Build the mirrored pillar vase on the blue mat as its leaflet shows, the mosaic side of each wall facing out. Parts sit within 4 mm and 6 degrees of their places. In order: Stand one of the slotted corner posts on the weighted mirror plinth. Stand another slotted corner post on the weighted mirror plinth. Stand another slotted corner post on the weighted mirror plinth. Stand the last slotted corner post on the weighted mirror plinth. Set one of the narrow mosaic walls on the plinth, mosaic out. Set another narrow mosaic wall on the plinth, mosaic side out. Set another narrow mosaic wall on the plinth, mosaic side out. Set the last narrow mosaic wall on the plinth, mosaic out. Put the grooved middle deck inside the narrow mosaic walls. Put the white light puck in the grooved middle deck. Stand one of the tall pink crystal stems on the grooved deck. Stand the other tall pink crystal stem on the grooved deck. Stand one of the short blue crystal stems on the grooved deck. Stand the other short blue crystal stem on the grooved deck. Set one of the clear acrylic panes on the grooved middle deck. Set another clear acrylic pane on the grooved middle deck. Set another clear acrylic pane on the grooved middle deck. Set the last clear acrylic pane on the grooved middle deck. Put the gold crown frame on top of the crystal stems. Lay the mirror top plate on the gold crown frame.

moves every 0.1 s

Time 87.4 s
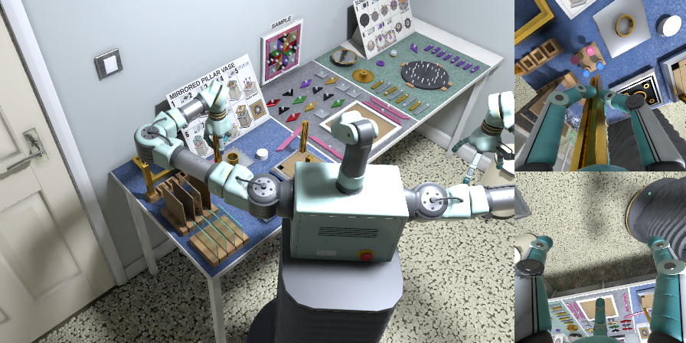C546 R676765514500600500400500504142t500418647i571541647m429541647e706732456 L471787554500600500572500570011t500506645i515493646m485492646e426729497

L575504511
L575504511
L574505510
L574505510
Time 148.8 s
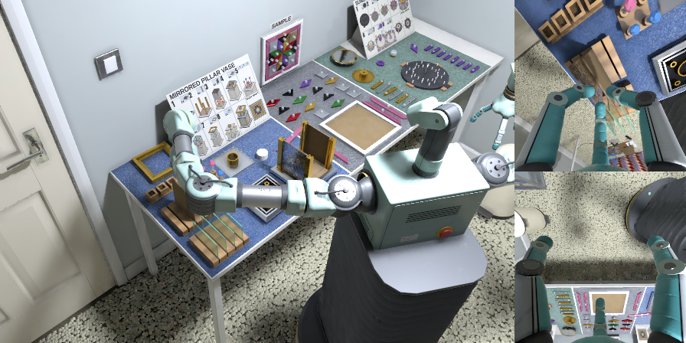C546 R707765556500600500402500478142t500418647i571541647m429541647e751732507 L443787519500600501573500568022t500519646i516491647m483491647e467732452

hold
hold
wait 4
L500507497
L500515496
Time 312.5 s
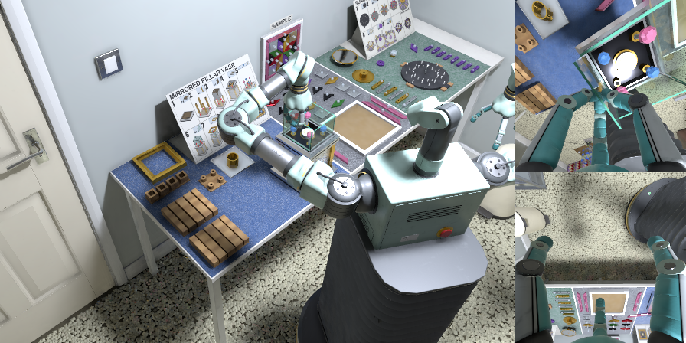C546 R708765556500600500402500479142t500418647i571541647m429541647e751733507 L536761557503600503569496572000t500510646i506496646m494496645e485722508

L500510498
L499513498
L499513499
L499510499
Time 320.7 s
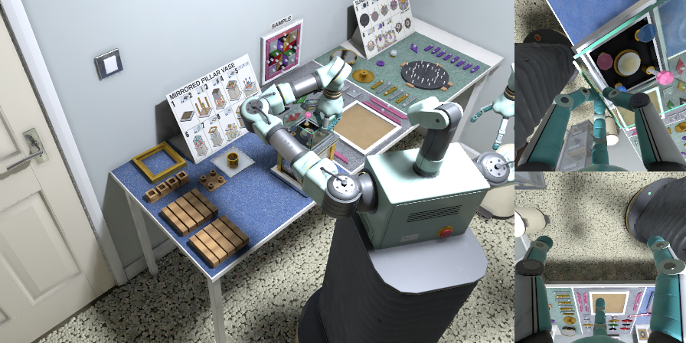C546 R708765556500600500402500478142t500418647i571541647m429541647e751733507 L561765557497600503428495569006t500513647i509494646m492495646e502726526

Lt500516499i515492500m484491500
Lt500522500i521488501m478488501
Lt500525501i525486501m476487501
Lt500518501i519489501m481490501
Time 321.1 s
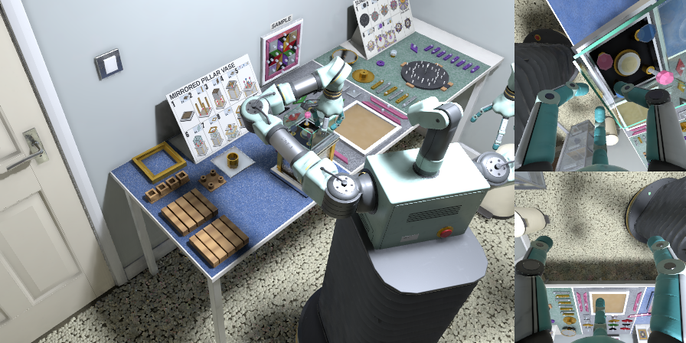C546 R708765556500600500402500478142t500418647i571541647m429541647e751733507 L561765557497600504428495569051t500536647i528484646m472484647e502726526

Lt500510500i512493500m488493500
hold
hold
hold
hold
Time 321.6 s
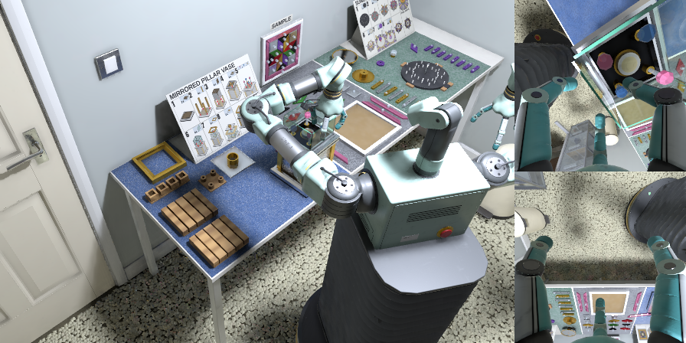C546 R708765556500600500402500478142t500418647i571541647m429541647e751733507 L561765557497600504428495569076t500546647i540477646m460477647e502726526

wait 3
L499492498500500499500
L499481498499500498500
L499471499498500498500
L499465499498500498500
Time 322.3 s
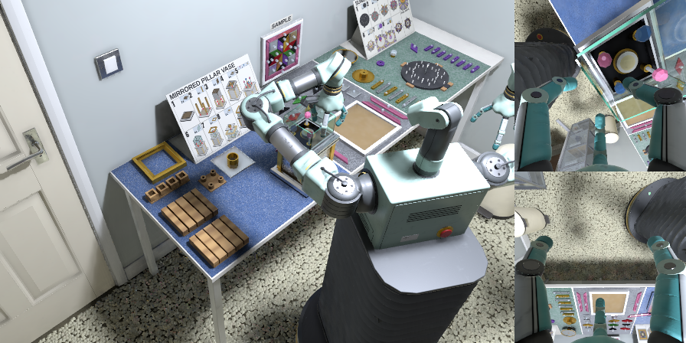C546 R708765556500600500402500478142t500418647i571541647m429541647e751733507 L561760557498600502428497570076t500546647i540477646m460477647e502724526

L499470499498500498500
L499479499
L499489498
hold
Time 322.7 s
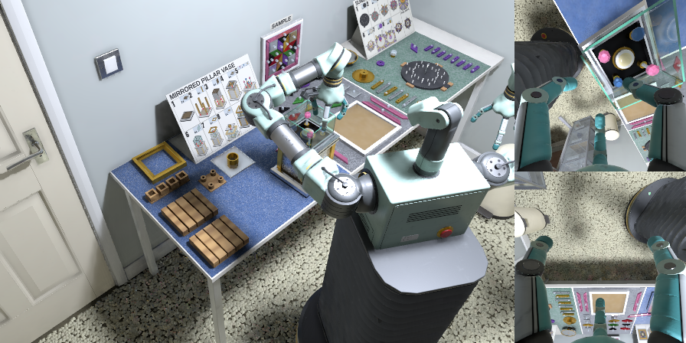C546 R708765556500600500402500479142t500418647i571541647m429541647e751733507 L561754557500600501428499570076t500546647i540477646m460477647e502719525

hold
hold
B500501499
B498506493
B495516481
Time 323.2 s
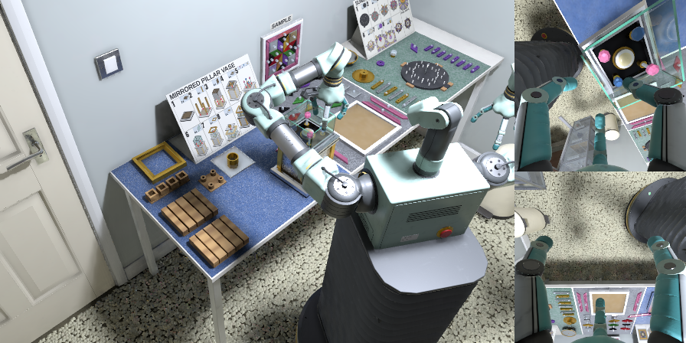C546 R708765555500600500402500479142t500418647i571541647m429541647e751733506 L561754557500600501429499570076t500546647i540477646m460477647e502719525

B491529467
B487541454
B485552443
B483559434
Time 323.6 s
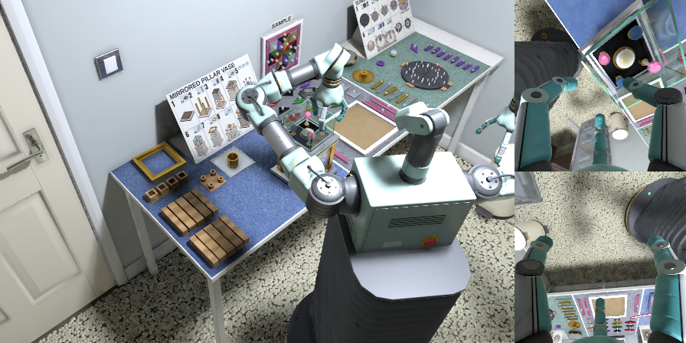C546 R705765535500600500400500491142t500418647i571541647m429541647e742732482 L559754555500600501437499578076t500546647i540477646m460477647e496719530

B483564429
B482565426
B483565427
B483561431
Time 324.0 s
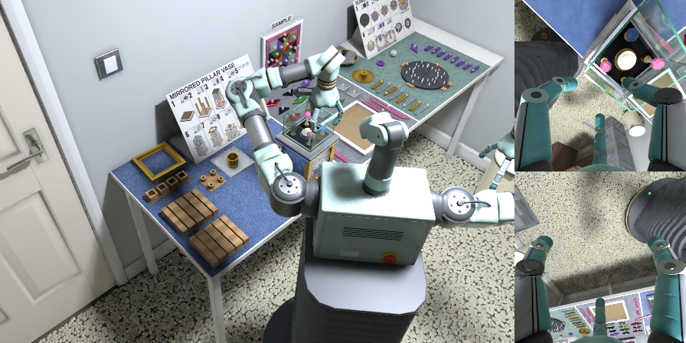C546 R694765503500600500401500512142t500418647i571541647m429541647e720732444 L555754552500600501455499589076t500546647i540477646m460477647e490719541

B485556438
B486547447
B489537458
B492524472
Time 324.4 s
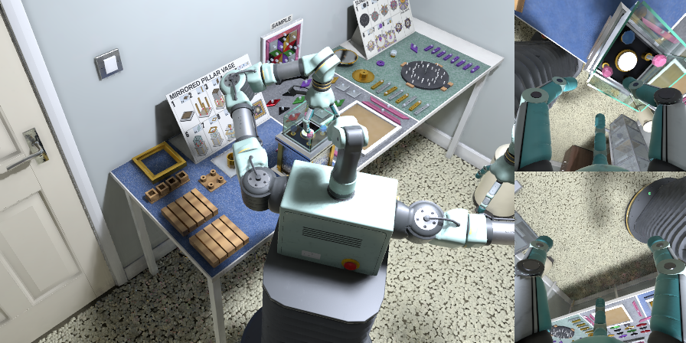C546 R681765481500600500404500527142t500418647i571541647m429541647e698733418 L551754551501600501469499595076t500546647i540477646m460477647e486719550

B497512486
hold
hold
hold
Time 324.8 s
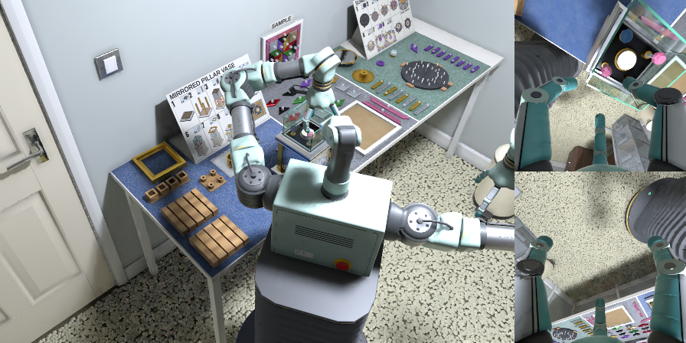C546 R680765478500600500404500529142t500418647i571541647m429541647e694733414 L552754551500600501472499596076t500546647i540477646m460477647e486719552

hold
hold
hold
hold
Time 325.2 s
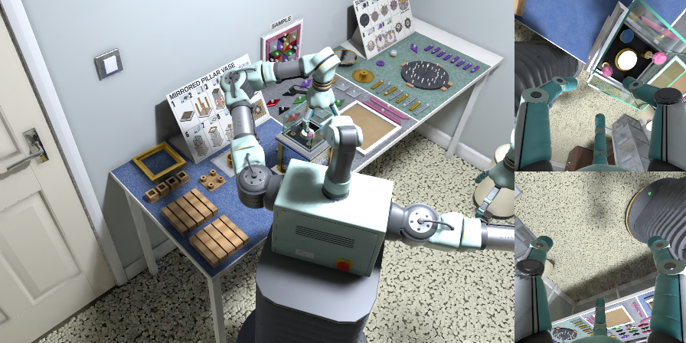C546 R679765478500600500404500529142t500418647i571541647m429541647e694733414 L552754551500600501471499596076t500546647i540477646m460477647e486719552

hold
hold
hold
hold
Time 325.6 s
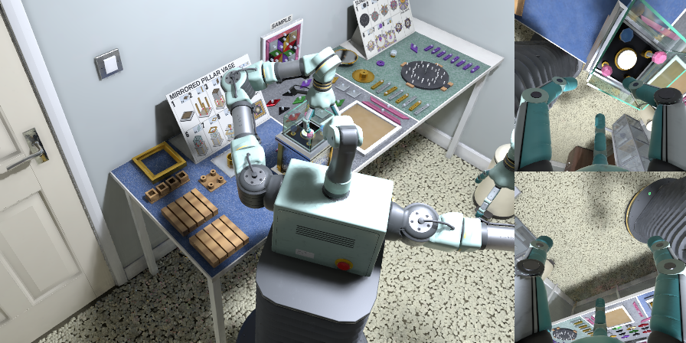C546 R680765478500600500404500529142t500418647i571541647m429541647e694733414 L552754551500600501472499596076t500546647i540477646m460477647e486719552

L486499501500499500500
L473500504500498500500
L454501507500496500500
L440501510500495500500
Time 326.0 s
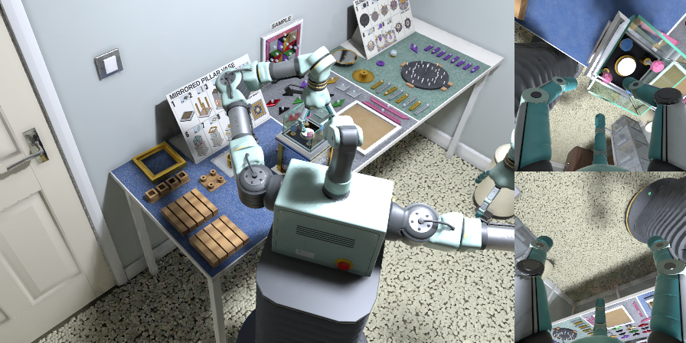C546 R680765478500600500404500529142t500418647i571541647m429541647e694733414 L547754552500600501470499595076t500546647i540477646m460477647e480719551

L429502511500494500500
L424502512500494500500
L422504512500494500500
L421506512500494500500
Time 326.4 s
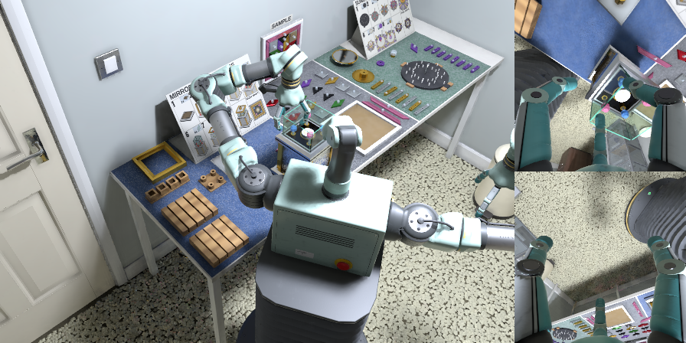C546 R679765478500600500404500529142t500418647i571541647m429541647e694733414 L525755556500600501464499593076t500546647i540477646m460477647e460720544

L422510512500494500500
L422514512500494500500
L423517512500494500500
L423519512500494500500
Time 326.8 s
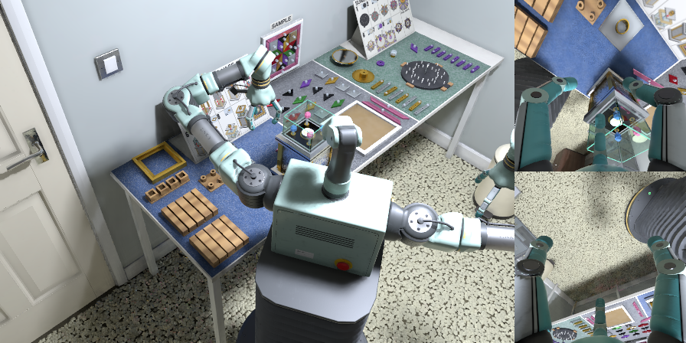C546 R680765478500600500404500529142t500418647i571541647m429541647e694733414 L502759560501600501458500591076t500546647i540477646m460477647e441723532

L424520512500493501500
L424521512500493501500
L424521512500493501500
L424521512500494500500
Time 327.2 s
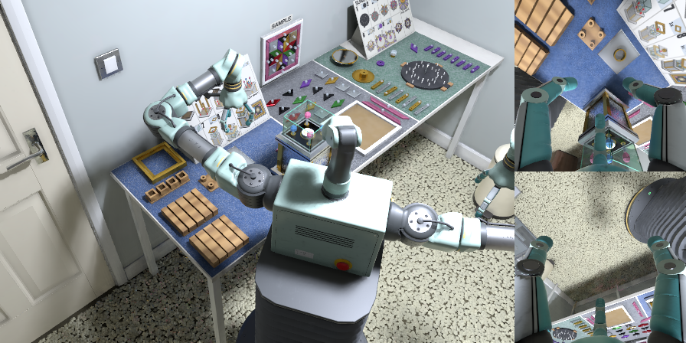C546 R679765478500600500404500529142t500418647i571541647m429541647e694733414 L482765563501600501453500588076t500546647i540477646m460477647e428728519

L424521512501494500500
L424521511501494500500
L424521511501494501500
L424521512500493501500
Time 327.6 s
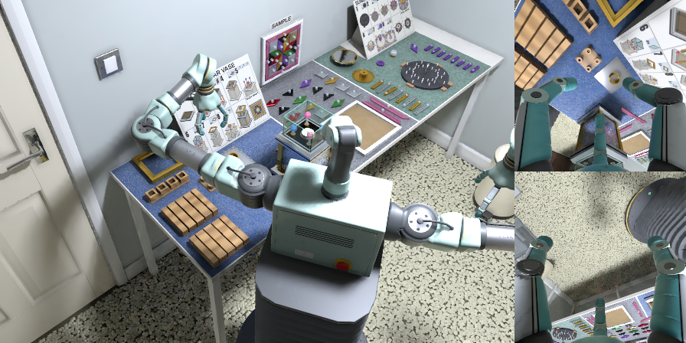C546 R679765478500600500404500529142t500418647i571541647m429541647e694733414 L456772568501600501447500585076t500546647i540477646m460477647e421732509

L425521512500493501500
L425521512500493501500
L425520512501494501500
L425521511501494501500
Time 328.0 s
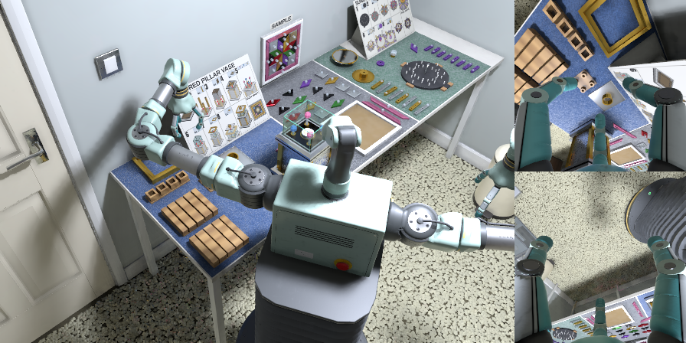C546 R679765478500600500404500529142t500418647i571541647m429541647e694733414 L433779572501600500441500581076t500546647i540477646m460477647e419734504

L426524511501494500500
L430529510500493500500
L444542509
L461555506
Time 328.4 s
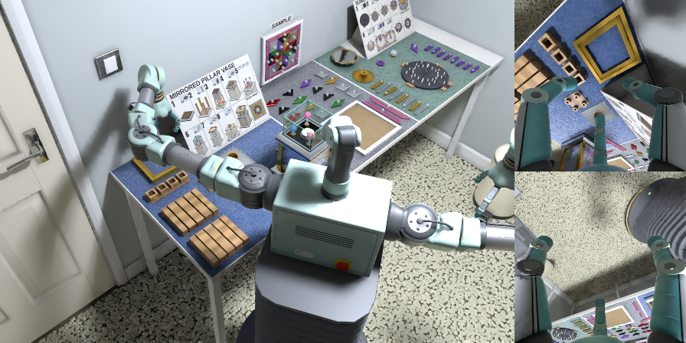C546 R679765478500600500404500529142t500418647i571541647m429541647e694733414 L412788575501600500436501577076t500546647i540477646m460477647e419735505

L478565504
L490568501501499501500
L497559500
L500547499
